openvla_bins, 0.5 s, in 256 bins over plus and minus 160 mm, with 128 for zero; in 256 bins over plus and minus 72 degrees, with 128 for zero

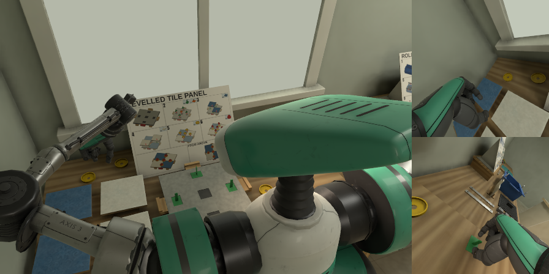R 437 64 1192, 0 80 60, 94 -21 28, 15, tips 15 26 124, 15 68 126, 7 43 74, -10 40 66, -22 39 59. L -318 66 883, -1 80 60, 99 10 -13, 15, tips 15 -26 124, 15 -68 125, 6 -44 74, -10 -40 66, -21 -39 59. Base. Camera 798, 0 -80 -60

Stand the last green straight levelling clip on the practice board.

128 133 132 128 128 128 21 128 131 128 128 123 128 128 128 128 128 128 128 128 128 128 128 128 128 128 128 128 40 128 128 128 128 128 128 128 128 128 128 128 128 128 128 128 128 128 128
